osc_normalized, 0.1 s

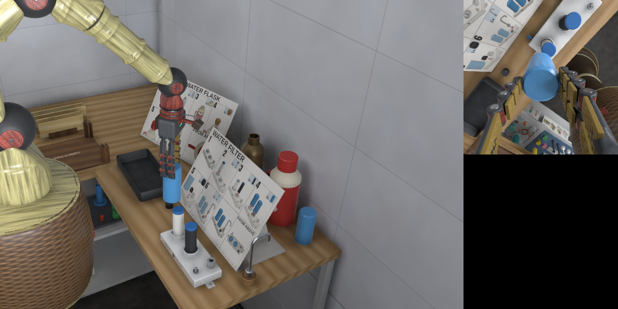R 456 21 285, -1 1 -100, -63 -77 0, 56. Camera 85 -1185 1156, 36 76 -55, 92 -39 5

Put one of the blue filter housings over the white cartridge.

[0.019, -0.050, -0.026, 0.009, -0.006, 0.144, 0.34]
